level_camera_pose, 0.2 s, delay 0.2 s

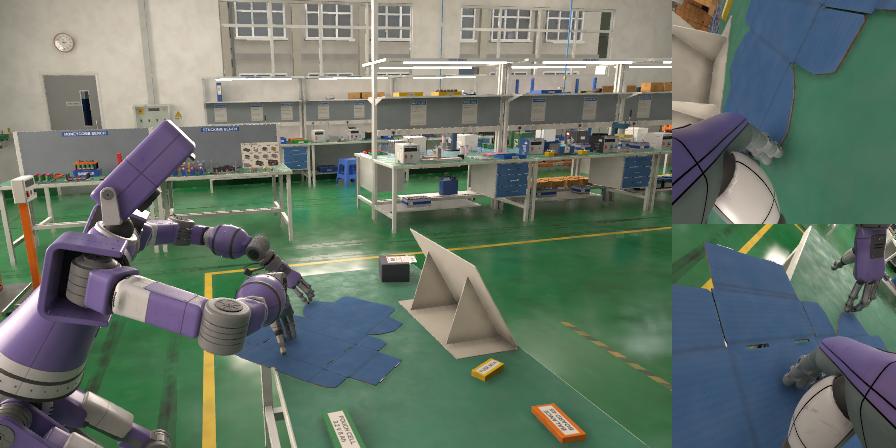R -161 666 1272, 18 97 -13, -6 14 99, 96, tips 15 -12 123, 21 99 126, 4 106 125, -13 107 122. L -161 671 1642, 21 85 48, -82 -12 56, 96, tips 15 12 123, 21 -105 124, 4 -106 125, -13 -107 122. Base. Camera 691, 0 24 97, 100 2 0
R460667568518597487494514599096t500500500i500500500m500500500r500500500 L460668661521585548418488556096t500500500i500500500m500500500r500500500 B500500500

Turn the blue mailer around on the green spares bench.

R458668568517597486494516599096i502498501 L467669658518584551416486552096i502495498m499500501
